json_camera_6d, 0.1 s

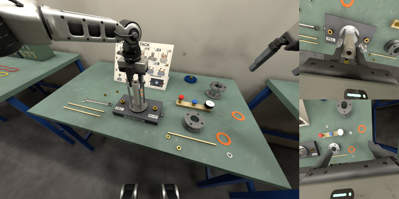R 391 -96 309, 5 48 88, 98 15 -14, 110. L -65 -69 467, 0 70 72, 96 19 -19, 38. Base. Head 0 46. Camera 1279, 0 -70 -72
{"right": {"position": [0.391, -0.096, 0.309], "rotation": [0.194, -0.866, 0.461, 0.979, 0.145, -0.141], "gripper": 0.110}, "left": {"position": [-0.065, -0.069, 0.467], "rotation": [0.269, -0.691, 0.671, 0.963, 0.193, -0.188], "gripper": 0.038}, "base": [0.000, 0.000, 0.000], "head": [-0.001, 0.800]}

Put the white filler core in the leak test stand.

{"right": {"position": [0.391, -0.096, 0.309], "rotation": [0.194, -0.866, 0.461, 0.979, 0.145, -0.140], "gripper": 0.110}, "left": {"position": [-0.065, -0.066, 0.471], "rotation": [0.269, -0.690, 0.672, 0.963, 0.193, -0.187], "gripper": 0.032}, "base": [0.000, 0.000, 0.000], "head": [0.000, 0.800]}
